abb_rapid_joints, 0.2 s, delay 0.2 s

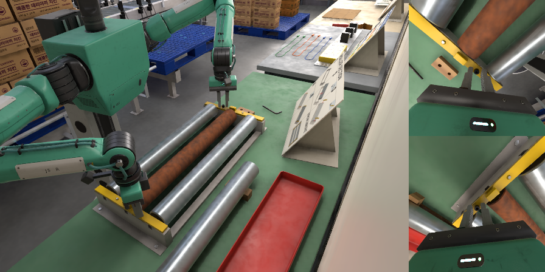R joints 98 80 -103 118 89 -85 -6, 464 -434 928, 0 0 -100, -68 73 0, 20. L joints -63 141 54 121 99 -64 6, 481 173 928, 0 -1 -100, -92 -39 0, 20. Torso joints 603. Base. Camera 856 -779 1517, -36 72 -59, 91 41 -6
T_ROB_R: MoveAbsJ [98.1,80.3,-103.0,117.9,88.6,-84.9,-5.7], vmax, fine, tool0;
T_ROB_R: g_MoveTo 19.5;
T_ROB_L: MoveAbsJ [-63.1,141.1,53.5,121.0,99.2,-63.5,6.3], vmax, fine, tool0;
T_ROB_L: g_MoveTo 20.0;
Set_torso [603.0];
Set_base [0.0,0.0,0.0];

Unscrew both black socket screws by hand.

T_ROB_R: MoveAbsJ [98.9,80.5,-103.8,118.1,88.5,-84.7,50.1], vmax, fine, tool0;
T_ROB_L: MoveAbsJ [-63.0,141.1,53.6,120.8,99.8,-63.9,-49.9], vmax, fine, tool0;
